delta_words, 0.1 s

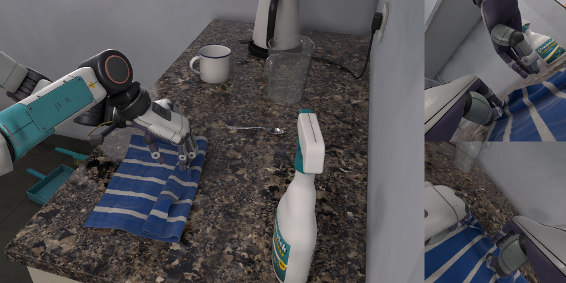R -78 514 653, -2 100 0, 100 2 8, 23, tips 15 30 121, 21 66 123, 4 69 122, -13 69 119, -27 70 108. L -57 539 752, 72 69 -10, -69 73 5, 0, tips 16 -41 123, 22 -54 121, 4 -51 123, -12 -48 120, -28 -50 106. Camera 574, 0 59 81, 100 -1 0

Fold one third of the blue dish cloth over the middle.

R right 24 down 8 away 24 tipright 2 close 10t501509498i500494499m500497499r500500500l500500500 L right 0 open 1t502479490i499511496m501507496
